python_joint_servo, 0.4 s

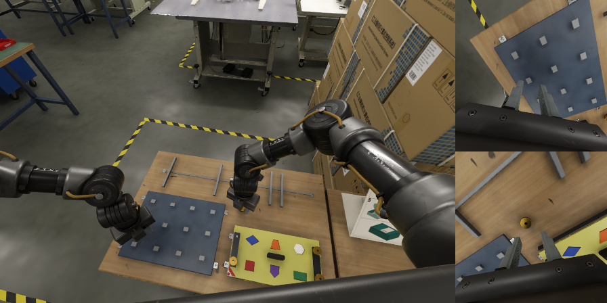R joints 74 7 -126 87 -52 -14 27, 436 -94 60, -1 0 -100, -60 -80 0, 40. L joints 73 37 -118 117 -60 -29 20, 355 255 110, 0 0 -100, 57 -82 0, 32. Torso joints 935. Base. Head -6 52. Camera 126 -7 816, 62 -6 -78, -10 -100 0
right.servo_j([1.292, 0.113, -2.193, 1.513, -0.906, -0.236, 0.474])
right.gripper.move(0.040)
left.servo_j([1.267, 0.646, -2.065, 2.040, -1.047, -0.512, 0.350])
left.gripper.move(0.032)
torso.move(0.935)
base.move(0.000, 0.000, 0.000)
head.move(-0.100, 0.899)

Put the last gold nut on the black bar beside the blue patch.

right.servo_j([1.233, 0.119, -2.163, 1.380, -0.894, -0.221, 0.080])
left.servo_j([1.266, 0.646, -2.065, 2.038, -1.046, -0.513, 0.347])
head.move(-0.099, 0.900)
